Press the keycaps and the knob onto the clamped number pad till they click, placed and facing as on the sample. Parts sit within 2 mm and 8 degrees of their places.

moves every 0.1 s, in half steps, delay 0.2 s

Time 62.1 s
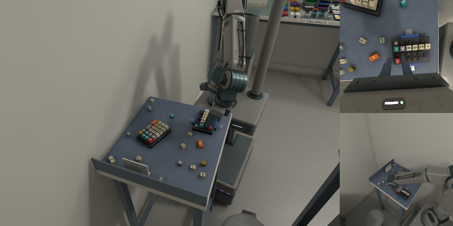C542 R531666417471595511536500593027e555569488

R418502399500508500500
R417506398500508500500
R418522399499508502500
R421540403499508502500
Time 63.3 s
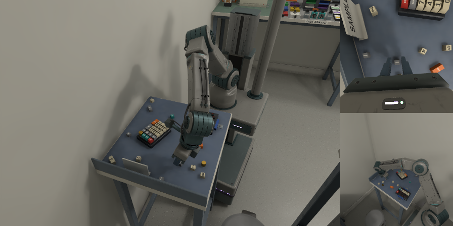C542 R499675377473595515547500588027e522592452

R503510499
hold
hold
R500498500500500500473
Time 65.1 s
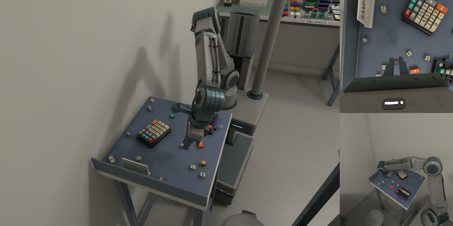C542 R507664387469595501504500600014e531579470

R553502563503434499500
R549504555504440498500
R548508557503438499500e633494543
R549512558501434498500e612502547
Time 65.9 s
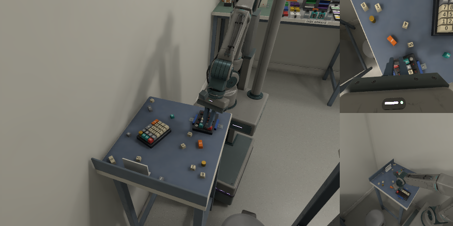C542 R530666415483595474417500555014e576569500

hold
hold
R500500500
R499508502
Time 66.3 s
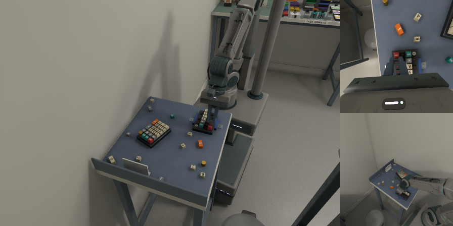C542 R534667420489595471407500536014e579570505

R499518502
R499520502
R499518502
R500520500
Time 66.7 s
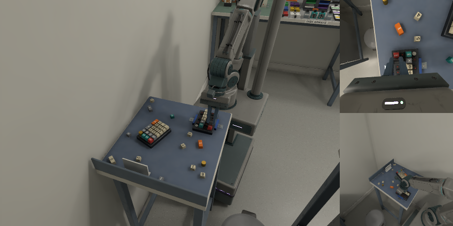C542 R534669420489595471407500536014e578569504

R502522501
R502524501
R502520501
R502508501
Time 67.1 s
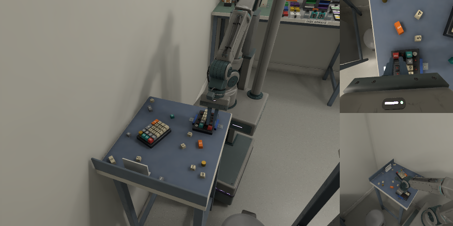C542 R534671420488595470407500536014e577569503

R502496501
R502494501
hold
hold
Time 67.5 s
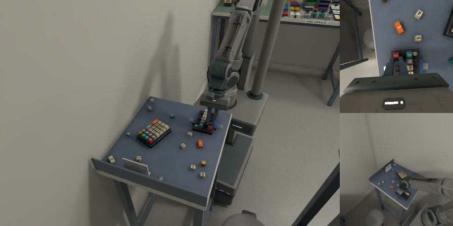C542 R534671420488595471407500536014e577569503

R502494501501498498510
R502494501500498500507
R502494501500500500500
hold
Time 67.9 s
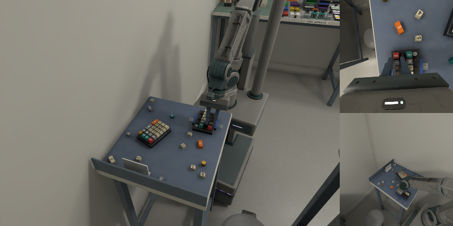C542 R534671420489595471407500536024e577569503

hold
hold
R499486502
R496472502500502500506
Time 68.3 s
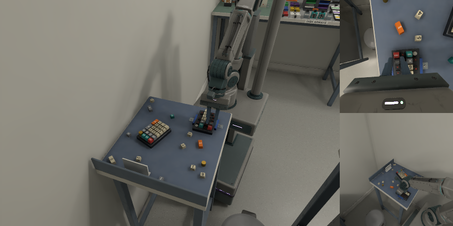C542 R534670420489595471407500536021e577569504

R480474514500516500500
R459484529500536500500
R426494553500558500500
R402498574502574501500
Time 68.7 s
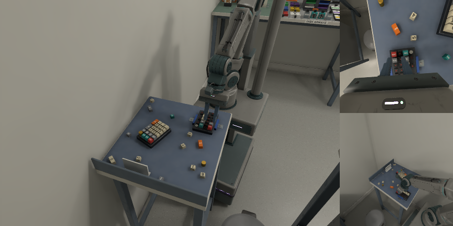C542 R531666422487595472410500543027e580570505

R387500586502582501500e514502469
R386500588500584500500e499498460
R385500590500584500500
R385500590502584501500
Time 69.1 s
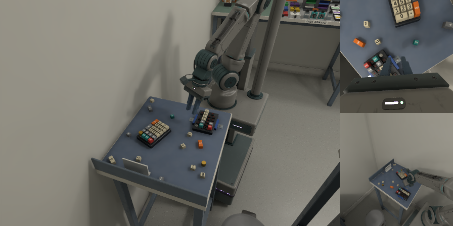C542 R511665437475595483444500583027e584571502

R385500590501584503500
R388506589501584503500
R390522590502584501500
R395538586502582501500
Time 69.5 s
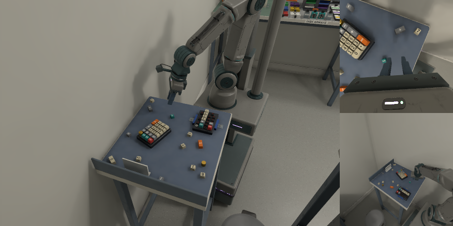C542 R487665456469595500502500600027e575569495

R418544567501568503500
R445538544501548503500
R473522521501526503500
hold
